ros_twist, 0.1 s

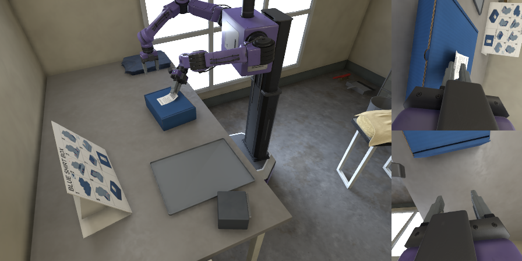R 561 -217 172, 0 0 -100, 97 26 0, 67. L 461 -17 114, 51 62 -59, 65 17 74, 15. Base. Camera 593 1207 894, -15 -73 -66, -97 24 -5

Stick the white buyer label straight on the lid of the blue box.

right_twist: {linear: {x: 0.000, y: 0.000, z: 0.000}, angular: {x: 0.00, y: 0.00, z: 0.00}}
right_gripper: {position: 0.067}
left_twist: {linear: {x: -0.071, y: 0.064, z: 0.013}, angular: {x: 0.00, y: 0.00, z: 0.00}}
left_gripper: {position: 0.015}
cmd_vel: {linear: {x: 0.000, y: 0.000}, angular: {z: 0.00}}
